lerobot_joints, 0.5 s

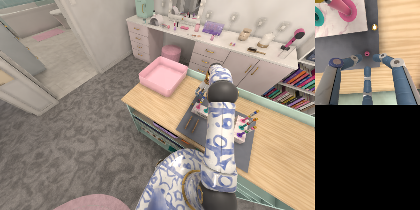R joints -29 55 -20 63 18 64 -42, 628 191 67, 1 -1 -100, 62 79 0, 29, tips 0 -22 146, 19 11 146, -19 11 146. Torso joints 503. Base. Camera 0 190 715, 47 31 -83, 55 -83 0
{"j1.pos": -29.0, "j2.pos": 55.3, "j3.pos": -20.0, "j4.pos": 63.1, "j5.pos": 17.6, "j6.pos": 64.2, "j7.pos": -42.4, "grip.pos": 20, "thumb_x.pos": 0.0, "thumb_y.pos": -22.1, "thumb_z.pos": 146.2, "index_x.pos": 19.2, "index_y.pos": 11.1, "index_z.pos": 146.2, "middle_x.pos": -19.4, "middle_y.pos": 11.4, "middle_z.pos": 146.2, "t1.pos": 503.1, "forward.pos": 0.0, "left.pos": 0.0, "turn_left.pos": 0.0}

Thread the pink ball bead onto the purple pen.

{"j1.pos": -29.1, "j2.pos": 55.9, "j3.pos": -20.2, "j4.pos": 63.7, "j5.pos": 18.1, "j6.pos": 63.0, "j7.pos": -42.8, "grip.pos": 20, "thumb_x.pos": 0.0, "thumb_y.pos": -21.3, "thumb_z.pos": 146.2, "index_x.pos": 18.9, "index_y.pos": 10.5, "index_z.pos": 146.2, "middle_x.pos": -19.5, "middle_y.pos": 11.5, "middle_z.pos": 146.2, "t1.pos": 503.7, "forward.pos": 0.0, "left.pos": -0.1, "turn_left.pos": 0.0}
